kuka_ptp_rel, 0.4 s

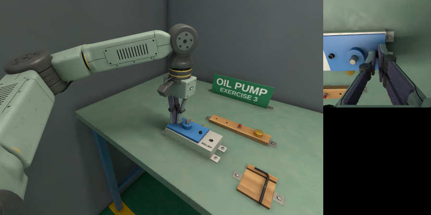R joints -32 96 77 107 81 100 138, 664 -175 63, 0 0 -100, 56 83 0, 4. Torso joints 618. Camera 221 -183 373, 85 12 -52, 13 -99 -1

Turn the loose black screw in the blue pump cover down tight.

PTP_REL {A1 0.06, A2 -0.83, A3 -0.68, A4 0.19, A5 0.51, A6 0.89, A7 19.01}
GRIP(19.1)
